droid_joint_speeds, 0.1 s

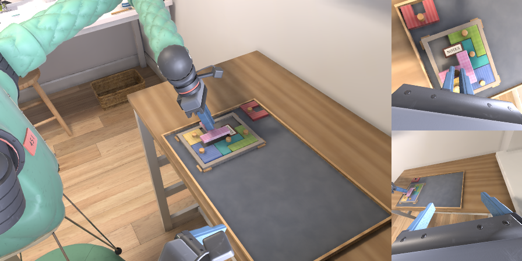R joints 82 128 -70 138 -65 37 -10, 433 -571 1000, 80 28 -52, 30 -95 -6, 110. L joints 102 29 -100 127 -104 73 72, 599 -62 826, 31 -18 -94, -49 -87 0, 13. Torso joints 452. Camera 297 -813 1460, 25 74 -63, 91 -40 -9

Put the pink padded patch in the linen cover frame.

[0.00, 0.01, -0.02, 0.01, -0.01, -0.01, -0.01, 0.00, 0.04, 0.00, -0.09, 0.02, -0.04, -0.07, 0.04, 1.00, 0.008]
